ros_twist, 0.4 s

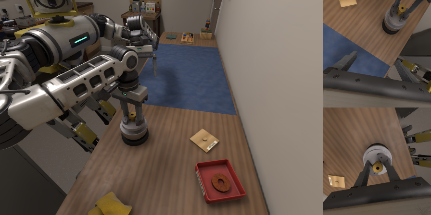R 401 -190 119, 0 0 -100, -98 19 0, 46. L 360 21 160, 20 -40 -90, -90 -44 0, 110. Base. Camera 602 -554 502, -19 73 -65, 97 26 1

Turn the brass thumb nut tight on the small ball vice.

right_twist: {linear: {x: 0.001, y: 0.000, z: 0.053}, angular: {x: 0.00, y: 0.00, z: 0.02}}
right_gripper: {position: 0.049}
left_twist: {linear: {x: 0.000, y: 0.000, z: 0.000}, angular: {x: 0.00, y: 0.00, z: 0.00}}
left_gripper: {position: 0.110}
cmd_vel: {linear: {x: 0.000, y: 0.000}, angular: {z: 0.000}}
